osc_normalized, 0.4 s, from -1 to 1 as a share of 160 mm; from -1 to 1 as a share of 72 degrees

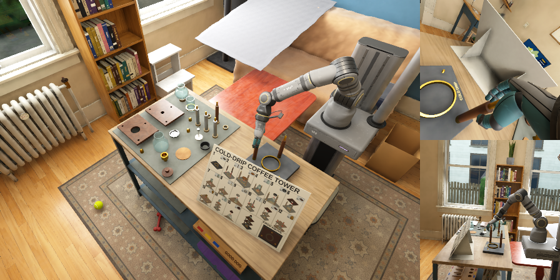R 455 -199 154, 0 -1 -100, 94 34 0, 31, tips 13 18 104, 18 61 105, 4 62 106. Base. Camera 1162 181 1063, -47 -46 -75, -70 72 -1

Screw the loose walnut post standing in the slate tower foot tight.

[0.000, 0.000, 0.000, 0.000, 0.000, 0.000, 0.43, -0.001, 0.027, 0.006, 0.000, -0.032, 0.000, 0.000, -0.037, 0.000, 0.000, 0.000, 0.000]
